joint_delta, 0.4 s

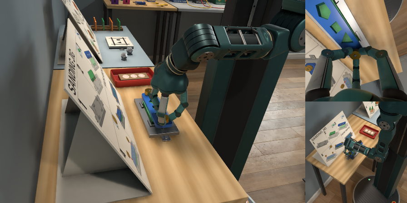R joints 70 -6 98 -38 -79 -107, 116 -294 51, 1 0 -100, 76 64 1, 21, tips 0 -19 150, 14 8 149, -18 11 150. Torso joints 835. Base. Camera 672 -388 432, -86 8 -51, 5 100 9

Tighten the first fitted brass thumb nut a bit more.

R493506495498492500486t500504499i495497498m506497498 B500500500
